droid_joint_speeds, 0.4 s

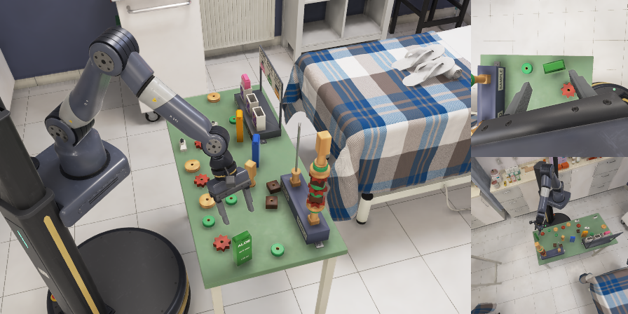R joints 77 44 83 -27 35 56, 125 -561 939, -18 -40 -90, -91 41 0, 71. Torso joints 527. Base. Camera -528 -1029 1934, 59 42 -69, 55 -83 -4

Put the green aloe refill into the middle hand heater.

[0.08, 0.10, -0.05, -0.02, -0.06, 0.03, 0.35, 0.000, 0.000, 0.000, 0.000]
